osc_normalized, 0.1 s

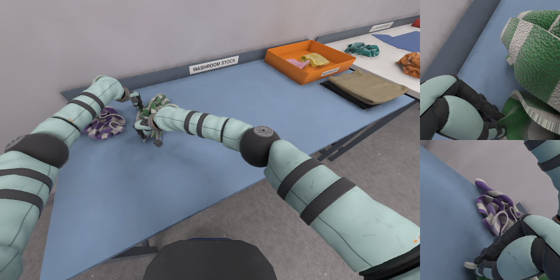R 549 272 827, 9 30 -95, 28 91 31, 0, tips 12 32 105, 18 38 104, 4 42 106. L 739 349 816, 1 0 -100, -100 4 -1, 0, tips 12 -31 105, 19 -44 106, 3 -41 105. Base. Head 0 40. Camera 191 1 1278, 60 0 -80, 0 -100 0

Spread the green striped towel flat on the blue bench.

[-0.003, -0.004, 0.039, 0.000, 0.000, 0.000, 1.00, 0.000, 0.000, 0.000, 0.000, 0.000, 0.000, 0.000, 0.000, 0.000, -0.003, -0.001, 0.039, 0.000, 0.000, 0.000, 1.00, 0.000, 0.000, 0.000, 0.000, 0.000, 0.000, 0.000, 0.000, 0.000, 0.000, 0.000, 0.000, 0.000, 0.000]
